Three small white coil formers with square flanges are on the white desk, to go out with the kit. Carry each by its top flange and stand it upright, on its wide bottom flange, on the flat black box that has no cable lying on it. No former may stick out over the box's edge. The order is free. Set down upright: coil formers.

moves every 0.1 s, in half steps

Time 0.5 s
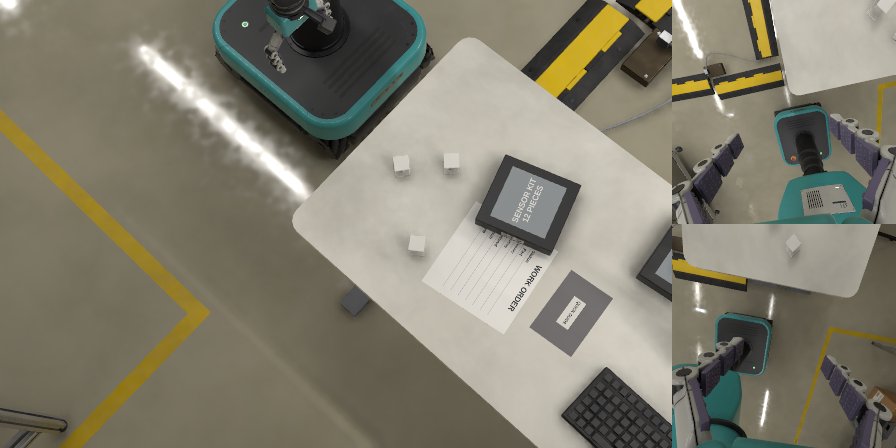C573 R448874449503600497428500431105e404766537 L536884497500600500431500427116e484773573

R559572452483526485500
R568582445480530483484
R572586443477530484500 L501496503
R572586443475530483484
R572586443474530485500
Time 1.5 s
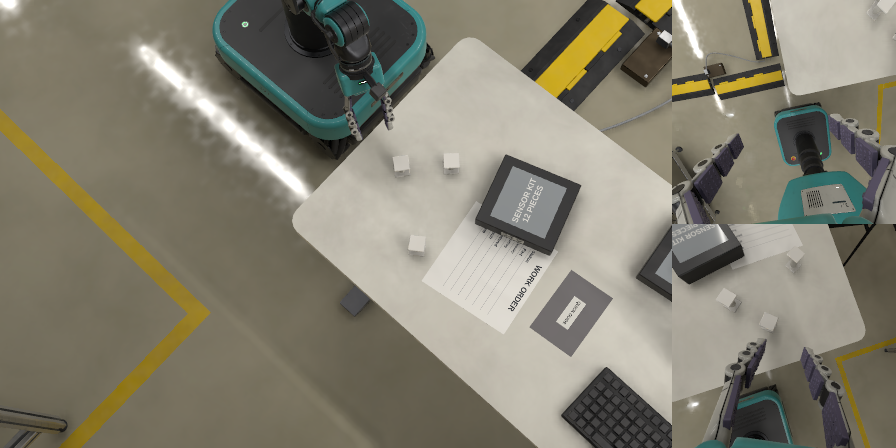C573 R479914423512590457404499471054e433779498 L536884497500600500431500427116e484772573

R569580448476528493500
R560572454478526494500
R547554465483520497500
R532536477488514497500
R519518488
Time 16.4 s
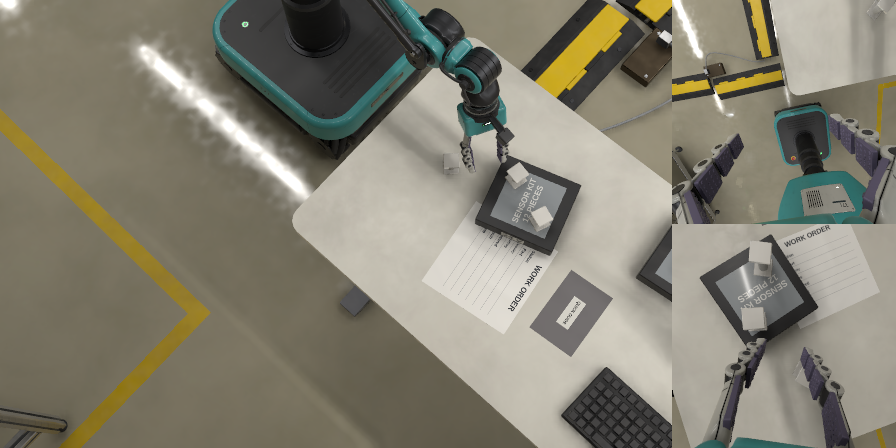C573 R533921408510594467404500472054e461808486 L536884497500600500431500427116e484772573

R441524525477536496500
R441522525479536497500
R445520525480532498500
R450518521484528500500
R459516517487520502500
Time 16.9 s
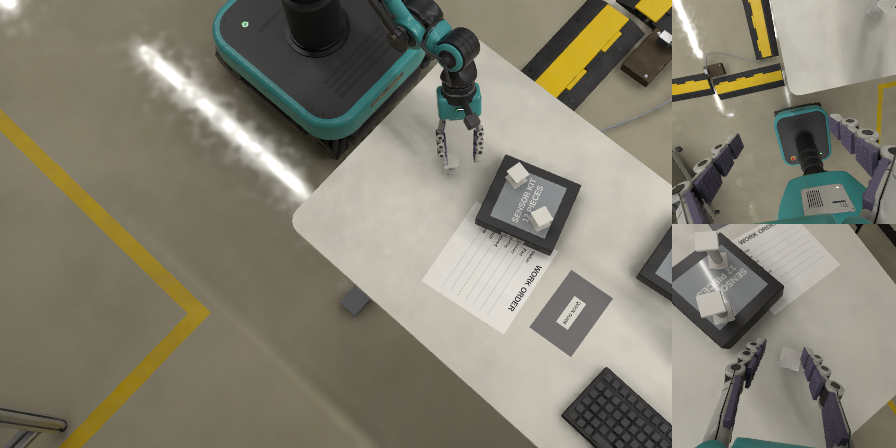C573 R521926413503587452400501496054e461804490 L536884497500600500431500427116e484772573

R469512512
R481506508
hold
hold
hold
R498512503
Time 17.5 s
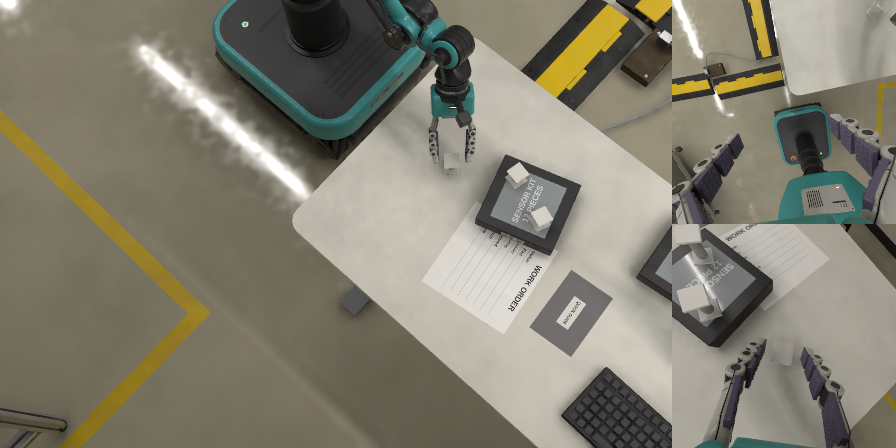C573 R518928414500587450400500499054e462804490 L536884497500600500431500427116e484772573

R496526502
R496532502
R497528501
R499516502
hold
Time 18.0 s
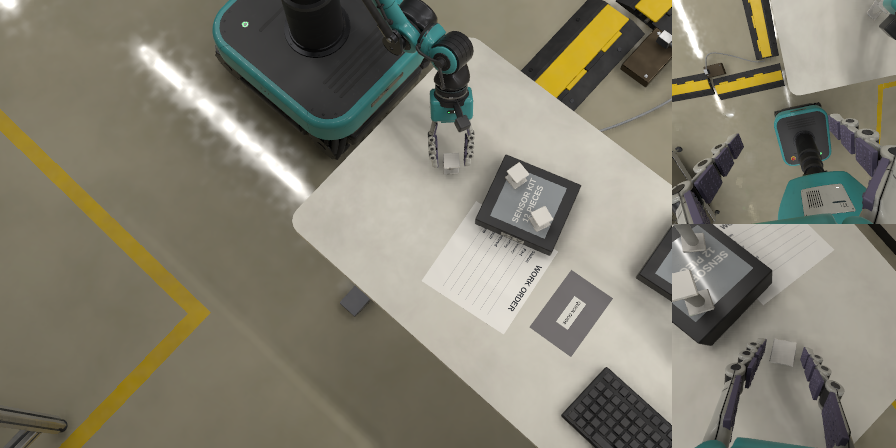C573 R518934414500587450400500499054e464808488 L536884497500600500431500427116e484772573

hold
R499496502501500498468
hold
hold
hold
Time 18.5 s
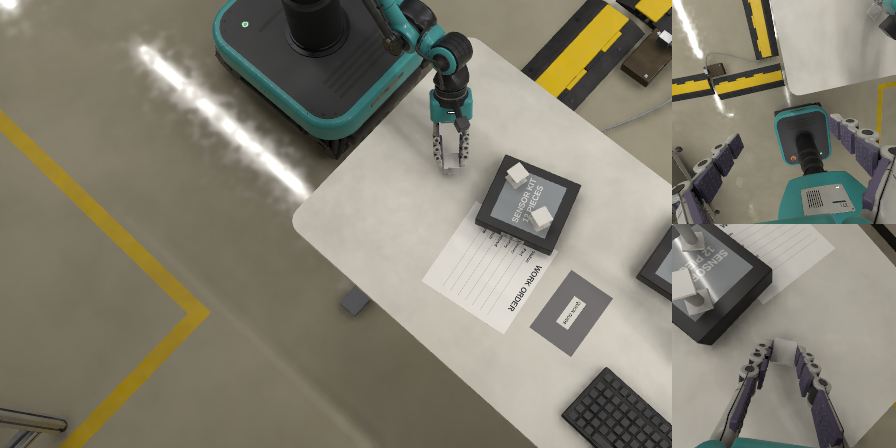C573 R518934414501587450400500499033e464808488 L536884497500600500431500427116e484772573

hold
hold
R499484502500500500490
R500470500
R503442499500496500500
R509420493500492500500
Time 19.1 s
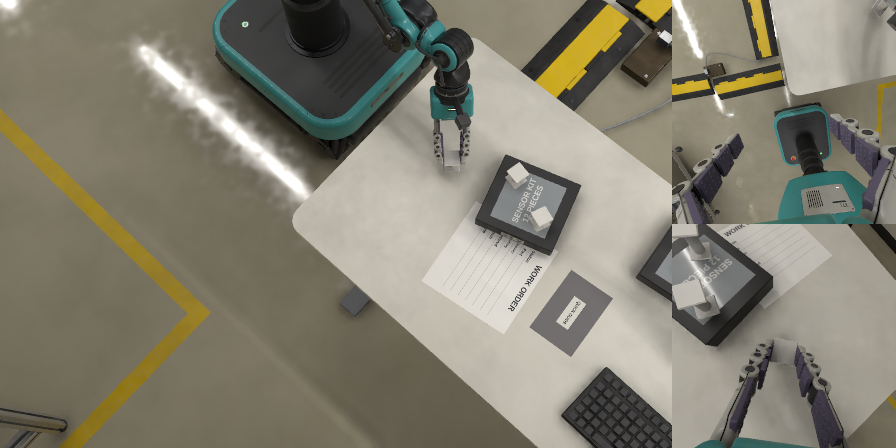C573 R518928414501587451400500498033e462805489 L536884497500600500431500427116e484772573

R527412474498484499500
R547422453498480499500
R566448432497476501500
R577476423497474501500
R584494418498474499500
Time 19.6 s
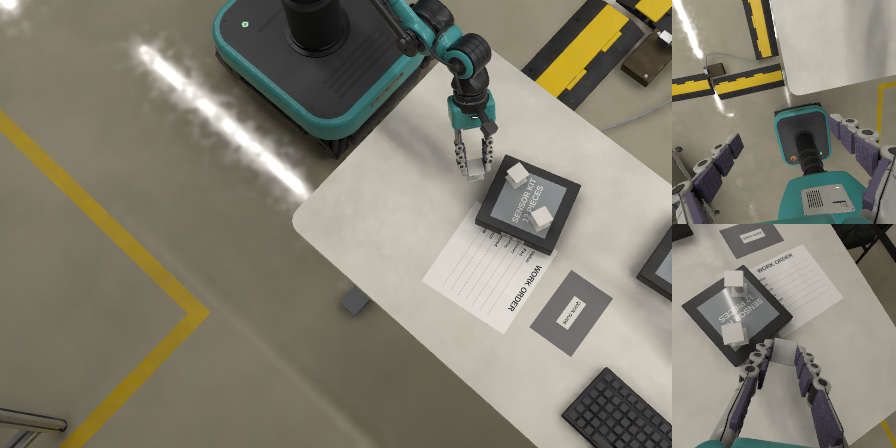C573 R531916401508587451402499482033e460803489 L536884497500600500431500427116e484772573

R582502421498474499500
R573508429498478496500
R561512441497482498500
R544514459
R526512476498494499500
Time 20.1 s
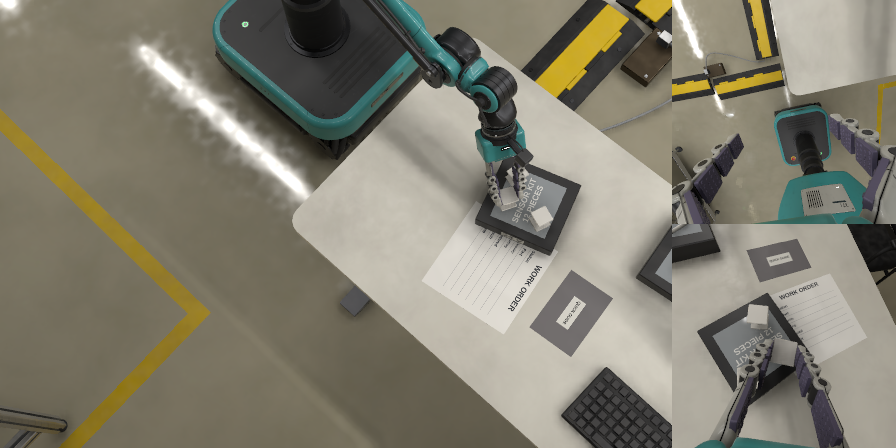C573 R545919388515587452405499469033e465818482 L536884497500600500431500427116e484772573

R511506490
R504502498
hold
hold
hold
R499504502
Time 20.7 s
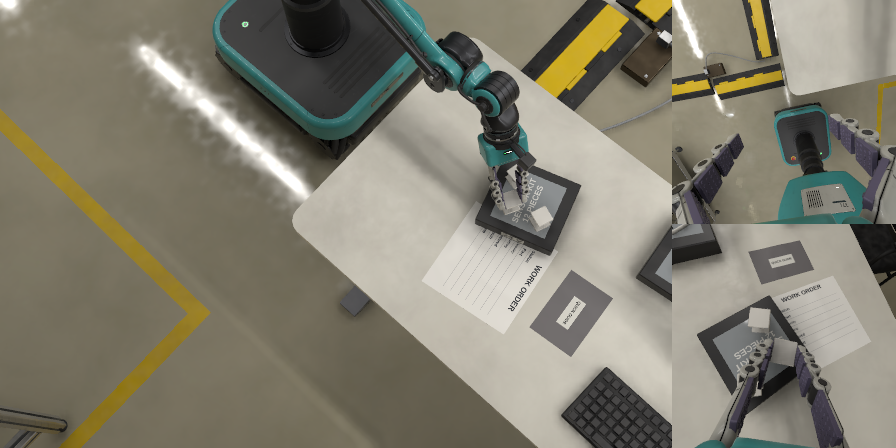C573 R546920387516587452405500468033e465820481 L536884497500600500431500427116e484772573

R499512502501500498500
R498522503
R498526503
R499522502
R499512502500500500521
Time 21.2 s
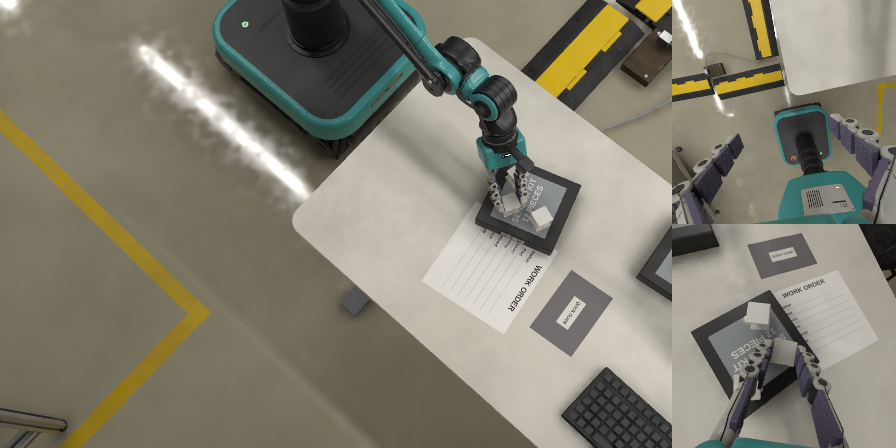C573 R546925387516587453405500468033e466823480 L536884497500600500431500427116e484772573

R499504502
hold
hold
hold
hold
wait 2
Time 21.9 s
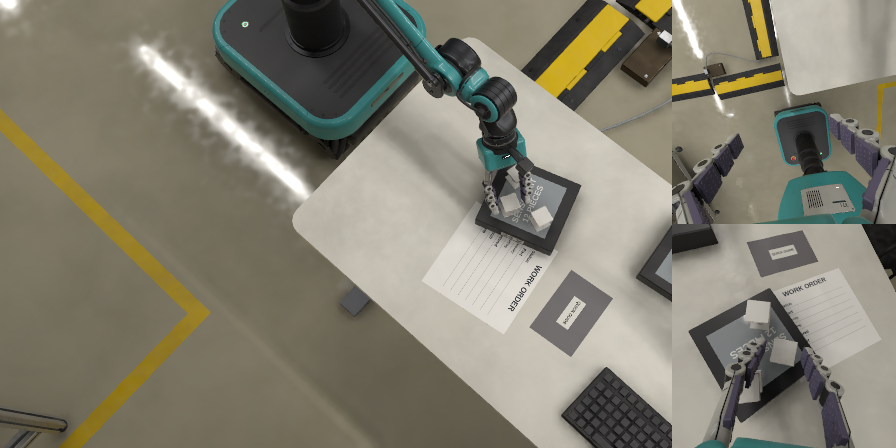C573 R546926387516587453405500468054e466824480 L536884497500600500431500427116e484772573

R497484505
R496468511500500500504
R491438523
R487416537500500500534
R479406558
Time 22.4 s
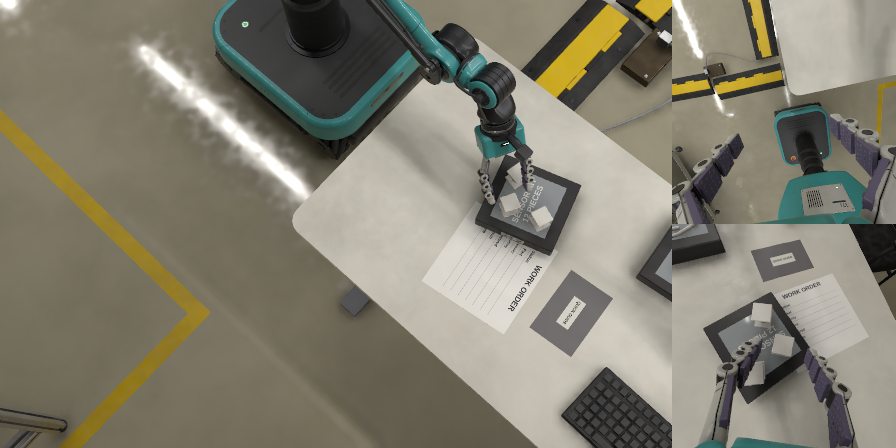C573 R544915391516587453405500468076e464816482 L536884497500600500431500427116e484772573

R476408572500502500540
R474420575500502500523
R477434570500500500515
R481454554
R487470537
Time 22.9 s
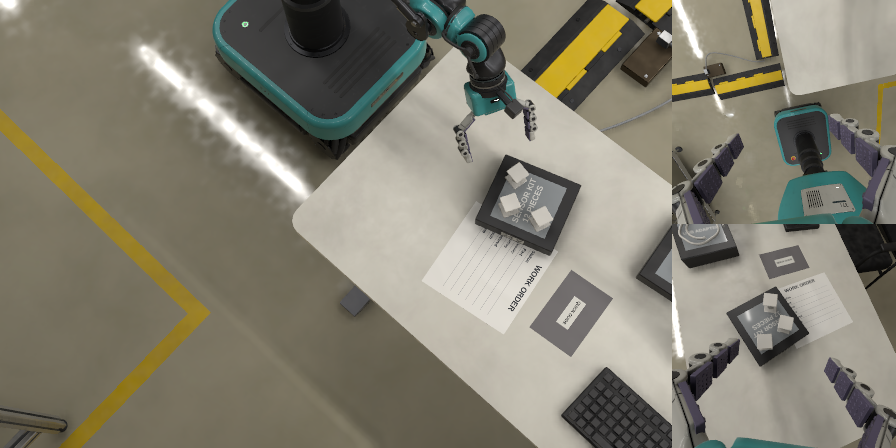C573 R539901406517586453405501468116e457798493 L536884497500600500431500427116e484772573

hold
R498492508
hold
hold
hold
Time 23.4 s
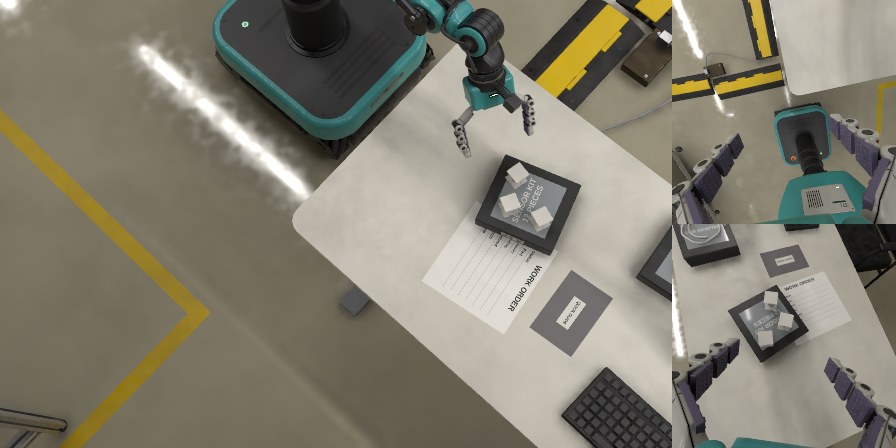C573 R539900407516587453405501468116e456796494 L536884497500600500431500427116e484772573

hold
hold
hold
hold
hold
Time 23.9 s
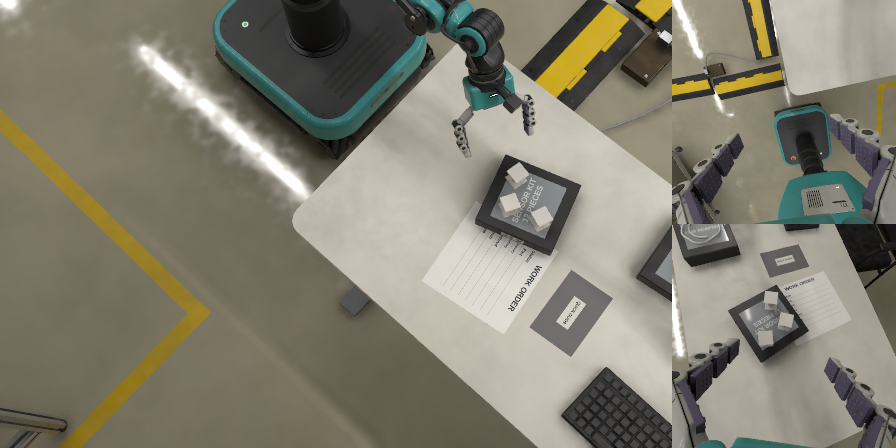C573 R539900407516587453405501468116e456796494 L536884497500600500431500427116e484772573

done
